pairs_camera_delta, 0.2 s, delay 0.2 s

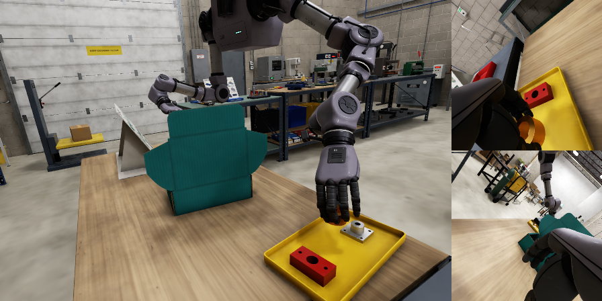R -208 -89 1118, 16 99 0, 70 -11 -70, 65, tips 15 7 125, 24 87 126, 5 87 126, -14 87 121, -37 88 109. L 229 128 530, 21 96 20, 54 -28 79, 36, tips 15 -22 124, 23 -72 125, 5 -74 125, -13 -67 122, -32 -68 110. Base. Camera 378, -7 -95 -30

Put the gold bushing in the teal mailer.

R: position x=+0 y=+0 z=+0 thumb thumb_x=+0 thumb_y=+0 thumb_z=+0 index index_x=+0 index_y=+0 index_z=+0 middle middle_x=+0 middle_y=+0 middle_z=+0 ring ring_x=+0 ring_y=+0 ring_z=+0 little little_x=-1 little_y=+2 little_z=-1 | L: position x=+8 y=-26 z=+73 rotation rx=+0.5 ry=+3.6 rz=+1.3 grip=-15 thumb thumb_x=+4 thumb_y=-31 thumb_z=-10 index index_x=-1 index_y=+19 index_z=-5 middle middle_x=+0 middle_y=+12 middle_z=-4 ring ring_x=+0 ring_y=+0 ring_z=+0 little little_x=+0 little_y=+0 little_z=+0 | base forward=+0 left=+0 turn_left=+0.0
